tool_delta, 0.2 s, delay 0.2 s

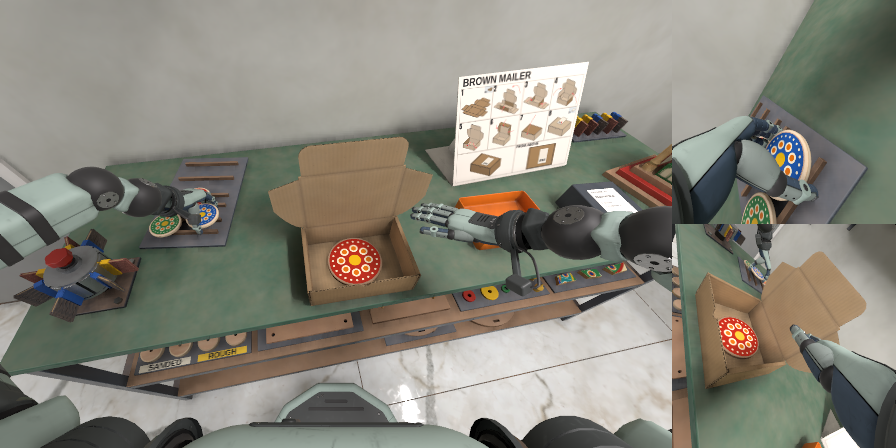R 213 430 279, -13 98 12, -69 -18 70, 24, tips 47 87 62, 22 120 82, 3 128 86, -15 122 82. L -334 521 425, 0 100 1, -13 1 -99, 72, tips 13 3 104, 18 -82 105, 3 -81 105, -11 -80 102. Base. Head 0 52. Camera 1375, 0 79 61, 100 0 0

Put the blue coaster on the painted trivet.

R500500500500500500499t500500500i500499501m500500500r500500500 L504502489500500500485t500486501i500506501m500503500r500504500 B500500500 E500499
